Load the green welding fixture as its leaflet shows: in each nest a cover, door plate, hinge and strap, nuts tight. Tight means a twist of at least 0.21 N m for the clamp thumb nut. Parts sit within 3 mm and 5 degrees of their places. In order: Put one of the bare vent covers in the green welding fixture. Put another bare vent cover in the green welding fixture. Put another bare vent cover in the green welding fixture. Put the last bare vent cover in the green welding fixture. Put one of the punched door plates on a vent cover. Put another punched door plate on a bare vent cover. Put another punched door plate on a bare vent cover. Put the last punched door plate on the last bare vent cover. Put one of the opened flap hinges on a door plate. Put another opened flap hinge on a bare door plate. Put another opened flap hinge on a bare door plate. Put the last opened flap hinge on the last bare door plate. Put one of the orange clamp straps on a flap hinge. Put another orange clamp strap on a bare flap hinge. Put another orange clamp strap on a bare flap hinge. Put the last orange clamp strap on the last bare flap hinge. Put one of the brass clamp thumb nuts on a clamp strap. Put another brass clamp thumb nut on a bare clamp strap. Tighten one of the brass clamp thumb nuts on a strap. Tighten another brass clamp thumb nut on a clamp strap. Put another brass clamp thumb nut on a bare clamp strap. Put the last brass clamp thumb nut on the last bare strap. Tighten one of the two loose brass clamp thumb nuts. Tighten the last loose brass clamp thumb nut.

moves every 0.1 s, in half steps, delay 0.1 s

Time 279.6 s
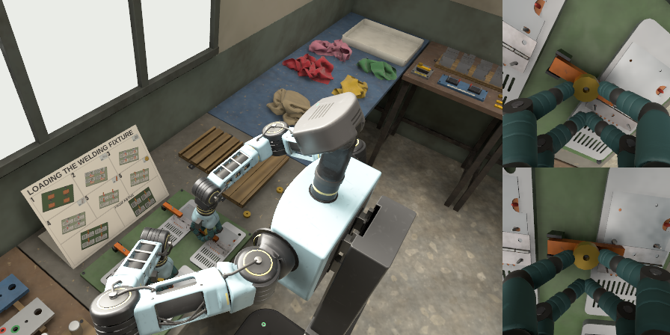C544 R487777445501600500587499451021t518482630i519519630m481503631r481493630e543708496 L457777398500600500600500492020t519518630i519481631m481495630r481505630e456686330

hold
hold
hold
R500498502500526502500e500496502 L498496500500526500500e497492506
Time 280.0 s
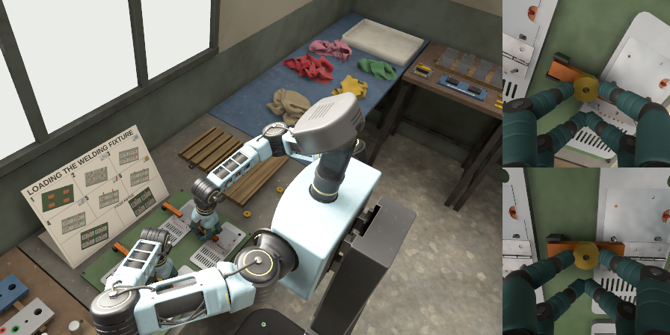C544 R487777445501600500584499446021t518482630i519519630m481503631r481493630e543708496 L457777398500600500599500486020t520518630i519481631m481495630r481505630e456686330

R497498506500550502500 L494496501500550500500i501535480
R495498507500572500500t501522490i499466481 L489496502500570500500i501535480
R496498510500576500500 L489496504502576500500i501535480
R499498508500560500500 L493496505502558500500i502535480
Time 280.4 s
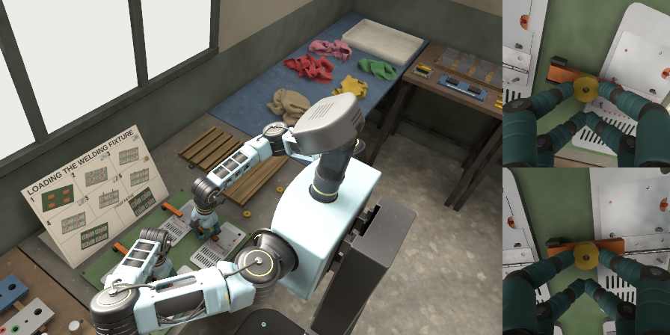C544 R487777446500600500573500431021t518482630i519519630m481503631r481493630e543708496 L456777398500600500595500468020t520518630i519481631m481495630r481505630e456685331

Ri499467481 L495496503500536500500i502535480
Ri499468482 Li502534481
R509498506i499468482 Li502533481
Ri499468482 Li502533481
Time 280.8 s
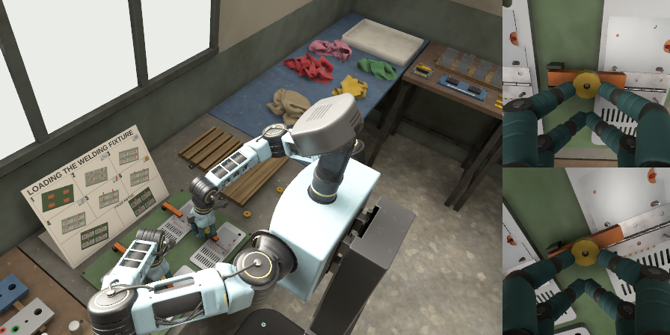C544 R485777446500600499554500416019t518482630i519517630m481503631r481493630e543709496 L454777398500600500584500446019t519518630i519483630m481495630r481505630e456684331

Ri498468482 Li502533481
Rt501517494i499475488m500475483r500525484 Lt500482493i502526488m500524485r500476485
Rt500506498i500491497m500491495r500509496 L507496505t500494498i501509497m500509496r500491496
Rt500499500i500501500m500501500r500499500 Lt500501500i500499500m500499500r500501500
Rt500497500i500503500m500503500r500497500 Lt500503500i500497500m500497500r500503500
Rt501496500i500505500m500504500r500495500 Lt500504500i500496500m500495500r500505500
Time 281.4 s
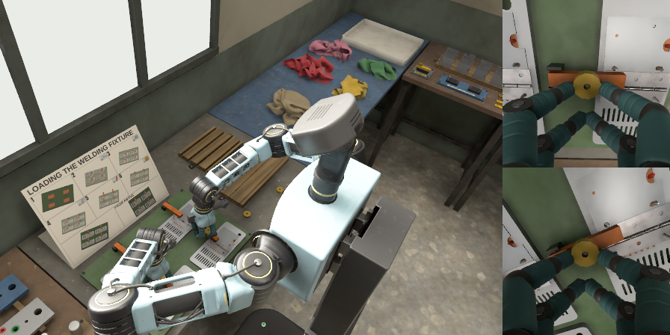C544 R485777446500600499553500415022t517480630i519519630m481505631r481492631e543709496 L454776398500600500583500445022t519520630i519481631m481494630r481506630e456684332

Rt501492500i500508500m500518500r500486500 Lt500507500i500493500m500485500r500515500
Ri500508500r500486500 Lt500507501m500485501r500515501
Rt501499501i500502501 Lt500501500i500499500
Rt500503501i500498501r500495500 Lt500497500m500494500r500506500
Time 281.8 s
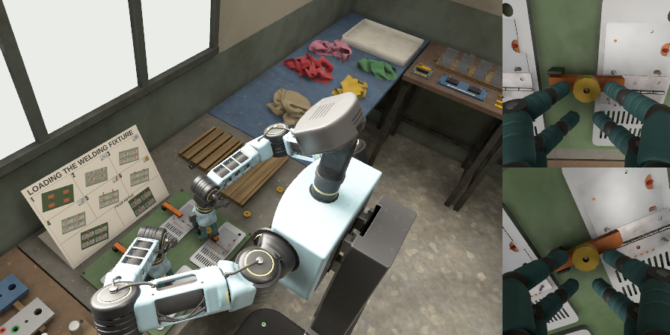C544 R486777447500600500552500415037t518473630i519526630m481518631r481481631e544709496 L455776399500600500583500445036t519527631i519475631m481482631r481518631e456684332

Rm500503500
Rt500502500i500498500
Lr500501500
hold
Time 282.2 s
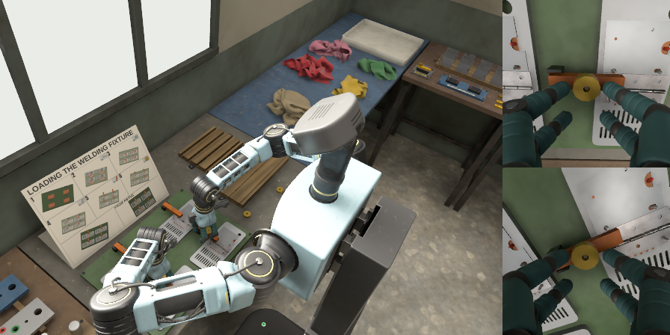C544 R486777447500600500552500415033t518475631i519525631m481524631r481477631e543709496 L455776399500600500583500445032t519524631i519476631m481476631r481523631e456684332

hold
R504474501500498500500t500503499i500496499m500496499r500503499 L502474500t500498500i500504499m500503499r500496499
R509450506500492500500t500510497i500485495m500485495r500514496 L507448505500494500500t500491498i500515496m500515496r500485496
R534430526500468500500t500503499i500495499m500494499r500505499 L530426529500476500500t500497499i500505499m500505499r500495499
R565426547500440500500t500510497i500485495m500484495r500515495 L557422560500456500500t500489497i500517495m500517495r500484495e487472542
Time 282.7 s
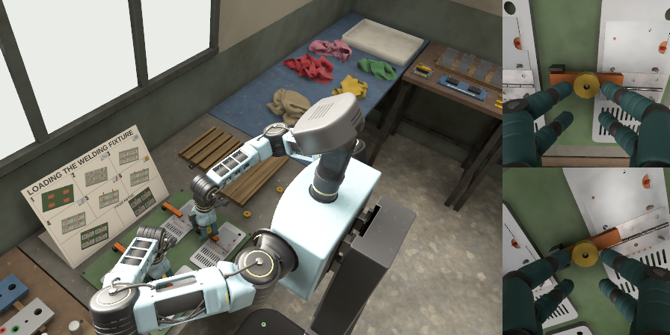C544 R486774447500600500553500415024t518480630i519520630m481519630r481480630e543708497 L455774399500600500584500445024t519521630i519480630m481480630r481519630e456684331

R592442568500412500500t500501501i500499501m500499501r500501501 L586438590500432500500t500499500i500502500m500502500r500498500e476480585
R608462583500394500500t500497502i500506502m500507502r500494502 L603456609500416500500t500503502i500494503m500494503r500506503e472484617
R613482586500382498500 L614478619500402500500
R614494584500378498500m500507502 L617492621500394500500i500492502r500508502
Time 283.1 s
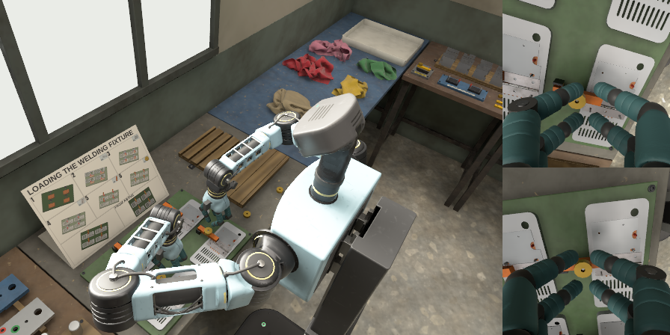C544 R497765455499600500580501441014t518483630i519514629m481513629r481486629e553702507 L465764409500600500596500472013t519517630i519488629m481488629r481512629e454680340

R612502580500376498500i500503501r500497501 L619504622500388500500
R612506580502376498500 L619512622502388500500
R616512584502376498500 L621518622502392498500m500499500
R619516587500380498500 L620520620502400498500
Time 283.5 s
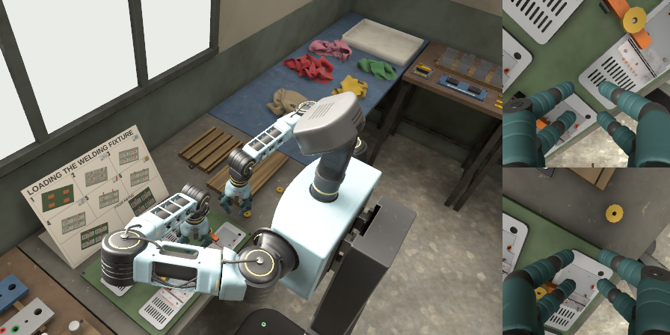C544 R514764467499600500600501501024t518480631i519520631m481520631r481480631e572697516 L482763428499600499596501527024t519520631i519480631m481481631r481520631e452682363

R614518582500396498500 L609520610502418498500
R602516570500418498500 L596518595504436501500
R571512546500446498500 L564514564504460501500
L537508535
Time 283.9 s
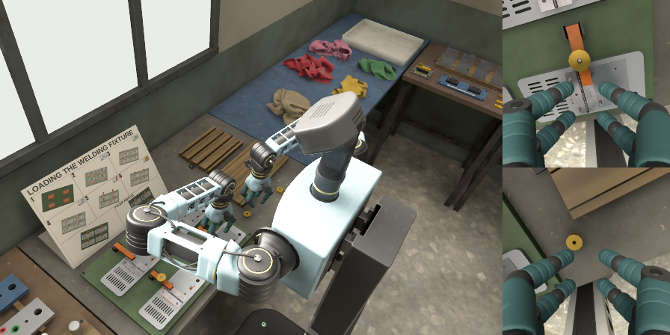C544 R531767480499600500584501555024t518480631i519520631m481520631r481480631e594692519 L500766445500600499573501568024t519520631i519480631m481480631r481520631e459689385

hold
hold
hold
R502498500
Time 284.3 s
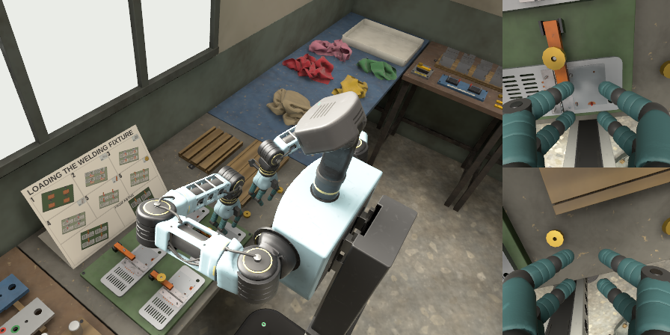C544 R536768483500600500576500565024t518480631i519520631m481520631r481480631e600691518 L504767449500600500567500574024t519520631i519480631m481480631r481520631e462691389

hold
hold
hold
hold
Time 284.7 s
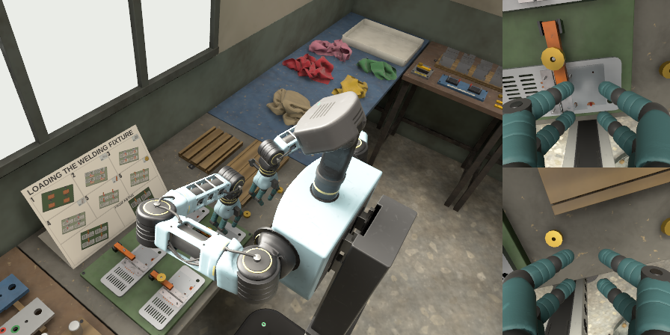C544 R536768484500600500576500565024t518480631i519520631m481520631r481480631e601691518 L504767450500600500567500574024t519520631i519480631m481480631r481520631e462691389

R499498496 L499500496
R497498495 L497500495
hold
hold
L499500496
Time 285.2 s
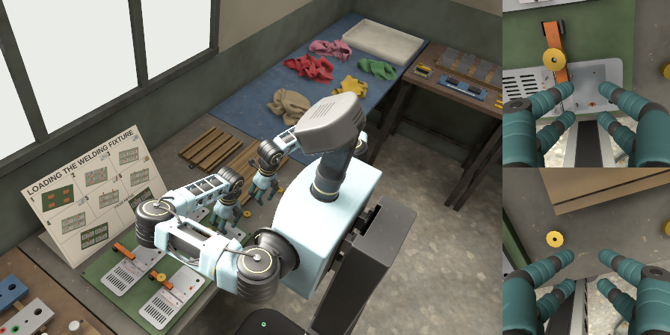C544 R536768483500600500576500565024t518480631i519520631m481520631r481480631e600691518 L504768449500600500567500574024t519520631i519480631m481480631r481520631e462691389

R501500496
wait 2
B500498500
B500489500
B500475501
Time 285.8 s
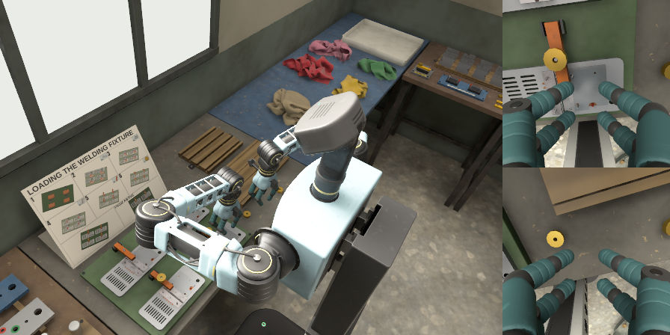C544 R536768483500600500576500565024t518480631i519520631m481520631r481480631e600691519 L504768449500600500567500574024t519520631i519480631m481480631r481520631e462691389

B500462501
B500453501
B500448501
B500448501
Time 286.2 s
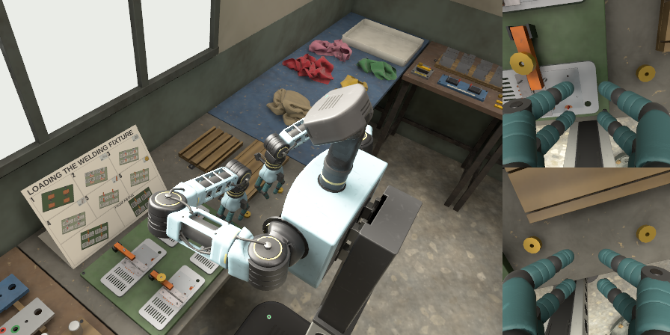C544 R543768494500600500576500565024t518480631i519520631m481520631r481480631e608691530 L511768460500600500567500575024t519520631i519480631m481480631r481520631e470691400

B499454501
B499465500
B500479500
hold
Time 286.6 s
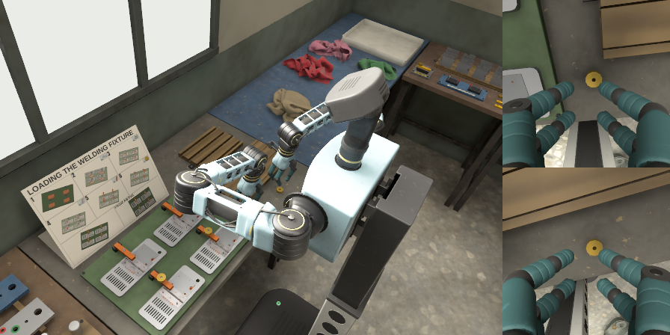C544 R555768511500600499576500565024t518480631i519520631m481520631r481480631e618691546 L523768477500600500566500575024t519520631i519480631m481480631r481520631e481691415

hold
hold
hold
hold
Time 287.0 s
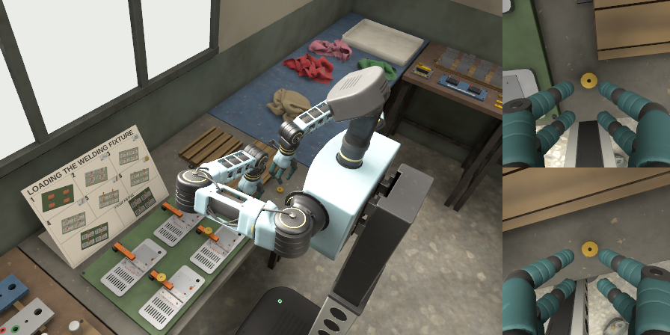C544 R555767511501600500576500566024t518480631i519520631m481520631r481480631e619691547 L523768477500600500566499575024t519520631i519480631m481480631r481520631e482691417

hold
hold
hold
R503528494 L501530496
